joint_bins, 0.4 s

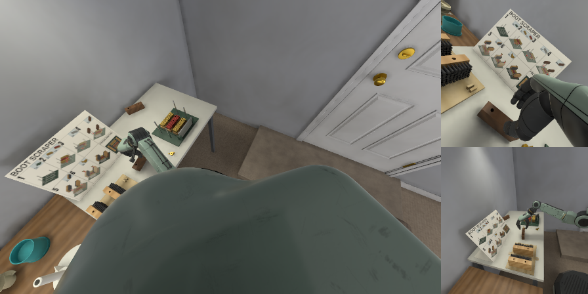R joints -9 18 88 22 -73 -35, 658 186 104, 4 3 -100, 72 69 5, 43, tips 19 25 149, 27 87 150, 5 87 150, -16 88 145. Torso joints 724. Base. Camera 84 -34 890, 39 -26 -89, -55 -83 0

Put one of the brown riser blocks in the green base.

127 128 124 126 132 128 96 128 128 128 128 128 128 128 128 128 128 128 128 128 128 128 128
